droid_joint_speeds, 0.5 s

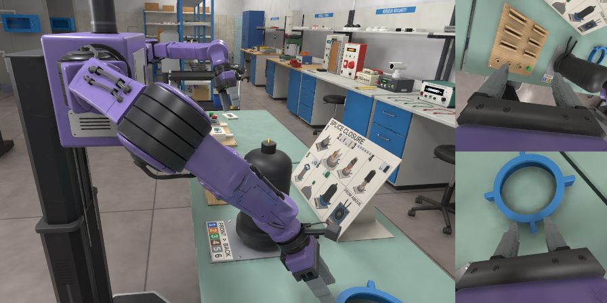R joints 91 62 46 102 14 53 90, 535 -396 71, 55 -24 -80, -40 -92 0, 46. L joints 76 91 106 131 76 81 33, 415 272 305, 22 -35 -91, 25 -88 39, 80. Torso joints 835. Base. Camera 250 -860 583, 13 92 -38, 99 -13 2

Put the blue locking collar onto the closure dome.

[-0.18, -0.12, 0.03, -0.17, -0.09, -0.09, 0.18, 0.51, 0.00, 0.00, 0.00, 0.00, 0.00, 0.00, 0.00, 0.15, 0.000, 0.000, 0.000, 0.000]
